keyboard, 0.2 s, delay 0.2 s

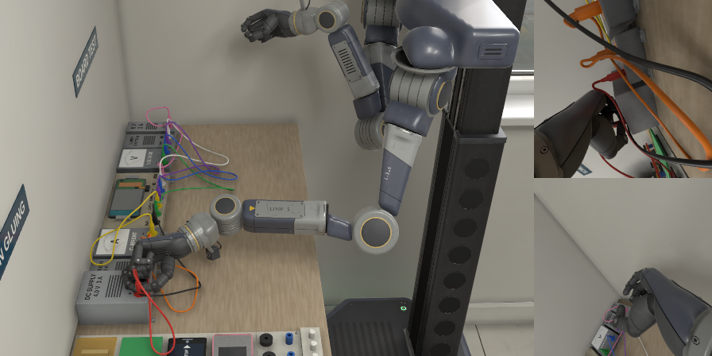R -57 667 1662, -88 42 -22, -24 0 97, 10, tips 18 29 107, 18 65 108, 7 43 74, -10 40 66, -21 39 59. L -242 934 1012, -28 34 -90, 96 5 -28, 0, tips 13 -38 105, 19 -57 109, 7 -45 63, -10 -43 56, -22 -42 51. Base. Camera 999, 0 55 84, 100 -1 0

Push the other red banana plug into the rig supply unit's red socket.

L> d1 r6 w4 thumb -3 19 11 index -4 -19 13 middle 0 0 6 ring 0 1 6 little 0 1 3
